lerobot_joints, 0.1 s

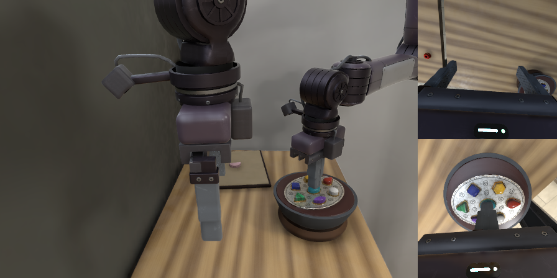R joints -15 12 -36 114 1 -95 88, 296 -56 103, -1 0 -100, -79 -62 1, 0. L joints 100 40 -114 98 -72 5 148, 487 194 258, 0 0 -100, 0 -100 0, 110. Torso joints 944. Base. Camera 458 473 461, 10 -90 -42, -99 -8 -7
{"right_j1.pos": -15.3, "right_j2.pos": 11.6, "right_j3.pos": -35.8, "right_j4.pos": 113.5, "right_j5.pos": 0.8, "right_j6.pos": -94.6, "right_j7.pos": 88.4, "right_grip.pos": 0, "left_j1.pos": 100.3, "left_j2.pos": 39.8, "left_j3.pos": -114.1, "left_j4.pos": 98.3, "left_j5.pos": -71.7, "left_j6.pos": 5.4, "left_j7.pos": 147.7, "left_grip.pos": 100, "t1.pos": 944.1, "forward.pos": 0.0, "left.pos": 0.0, "turn_left.pos": 0.0}

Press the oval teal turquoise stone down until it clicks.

{"right_j1.pos": -15.7, "right_j2.pos": 12.1, "right_j3.pos": -36.2, "right_j4.pos": 114.5, "right_j5.pos": 0.9, "right_j6.pos": -94.5, "right_j7.pos": 88.7, "right_grip.pos": 33, "left_j1.pos": 100.5, "left_j2.pos": 40.1, "left_j3.pos": -114.0, "left_j4.pos": 98.9, "left_j5.pos": -71.8, "left_j6.pos": 5.2, "left_j7.pos": 148.0, "left_grip.pos": 100, "t1.pos": 944.5, "forward.pos": 0.0, "left.pos": 0.0, "turn_left.pos": 0.0}
